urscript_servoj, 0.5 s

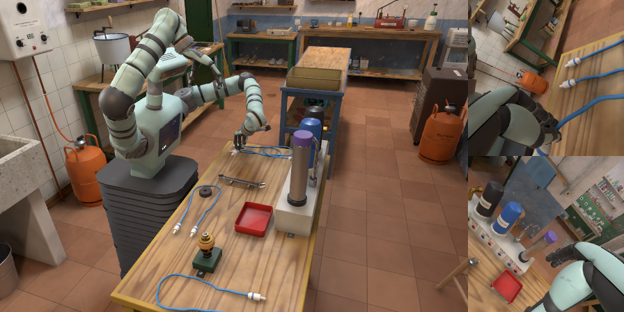R joints 155 72 -76 96 -121 138 -172, 371 -163 1345, 0 0 -100, 100 0 0, 81, tips 13 -10 103, 18 89 104, 3 90 105. L joints 110 52 -92 104 -95 127 -12, 391 139 948, -8 -11 -99, 82 -58 0, 1, tips 12 -29 106, 18 -44 106, 5 -42 106. Torso joints 188. Base. Camera 771 -1090 1662, -27 82 -50, 95 30 -2
servoj([2.7074, 1.2638, -1.3205, 1.6687, -2.1108, 2.3999, -2.9938]) # right
rq_move(0) # right
set_thumb([0.013, -0.010, 0.103]) # right
set_index([0.018, 0.089, 0.104]) # right
set_middle([0.003, 0.090, 0.105]) # right
servoj([1.9113, 0.9054, -1.6089, 1.8163, -1.6537, 2.2085, -0.2030]) # left
rq_move(251) # left
set_thumb([0.012, -0.029, 0.106]) # left
set_index([0.018, -0.044, 0.106]) # left
set_middle([0.005, -0.042, 0.106]) # left
set_torso([0.188])
set_base([0.000, 0.000, 0.0000])

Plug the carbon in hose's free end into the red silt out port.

servoj([1.8768, 0.9118, -1.5030, 1.6392, -1.5220, 2.1982, 0.0431]) # left
rq_move(255) # left
set_thumb([0.019, -0.073, 0.078]) # left
set_index([0.012, -0.020, 0.093]) # left
set_middle([0.002, -0.020, 0.091]) # left
set_base([0.000, 0.000, -0.0003])
